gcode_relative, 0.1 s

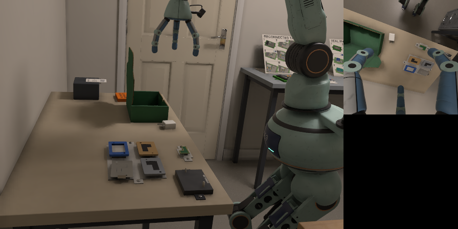R 432 40 298, 0 0 -100, 5 100 0, 129, tips 0 -72 147, 63 36 147, -63 36 147. Camera 519 1129 439, -8 -95 -32, -100 6 8

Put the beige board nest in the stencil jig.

G91 G1 X3.6 Y8.9 Z-12.8 A0.0 B0.0 C-6.8 S114.7
M100 (thumb) 0.0 2.5 0.1
M100 (index) -5.4 -3.3 0.2
M100 (middle) 5.4 -3.3 0.2
